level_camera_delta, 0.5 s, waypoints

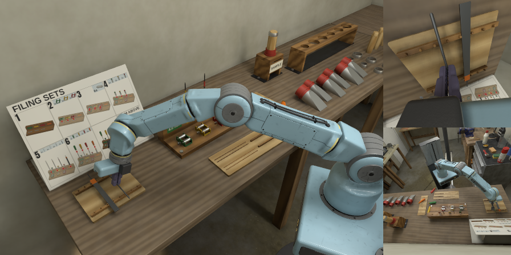R -251 774 674, -25 95 -19, -71 -31 -63, 3. Camera 819, -1 63 77, 100 1 0

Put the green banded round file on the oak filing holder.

R560439603553501544497
